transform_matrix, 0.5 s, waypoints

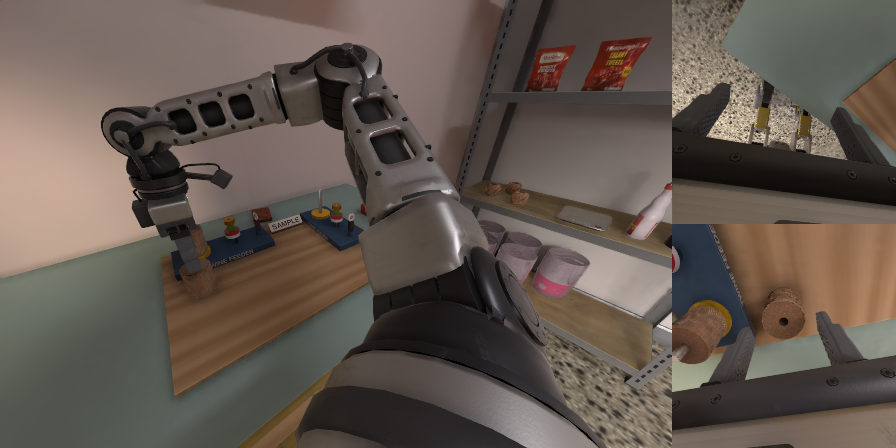R 459 -264 97, 0 0 -100, -88 48 0, 67. L 429 91 287, 0 0 -100, 0 -100 0, 110. Base. Head -65 30. Camera 79 -82 347, 37 -78 -50, -90 -43 0
right matrix: -0.477 -0.879 0.000 0.459 -0.879 0.477 0.000 -0.264 0.000 0.000 -1.000 0.097; gripper: 0.067
left matrix: 1.000 0.000 0.001 0.429 0.000 -1.000 0.000 0.091 0.001 0.000 -1.000 0.287; gripper: 0.110
base: 0.000 0.000 0.000
head: -1.128 0.519

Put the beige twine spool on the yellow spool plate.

right matrix: -0.485 -0.875 0.000 0.460 -0.875 0.485 0.000 -0.264 0.000 0.000 -1.000 0.049
